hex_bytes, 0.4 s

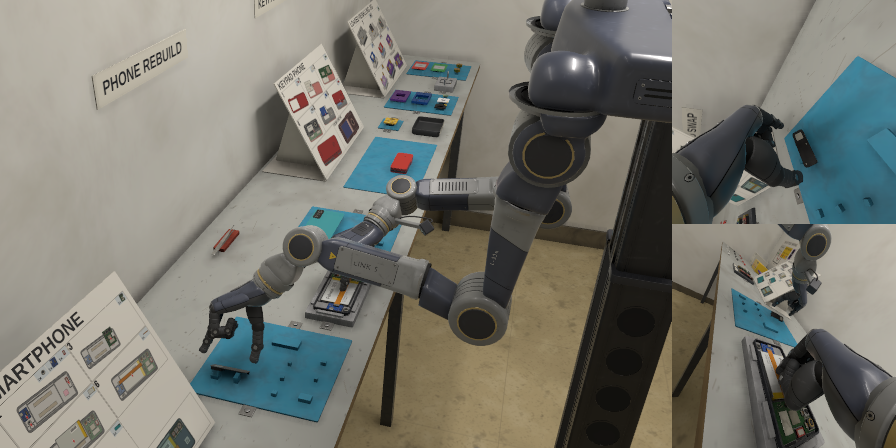R 36 815 1177, -31 90 -32, -63 -45 -64, 0, tips 21 44 80, 17 48 125, 6 44 75, -10 40 66, -22 38 60. L -166 793 939, -12 91 -40, 97 2 -25, 52, tips 15 -2 124, 16 -95 127, 6 -44 71, -10 -40 63, -22 -40 57. Base. Camera 849, 1 49 87, 100 -2 0

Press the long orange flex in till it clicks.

7FC7C9869800800800FFF8008008007F27FE7FA80080080080080080080080080080080080080080080072080181C8008008107FB8007FF82B8008008237FE809824800800800
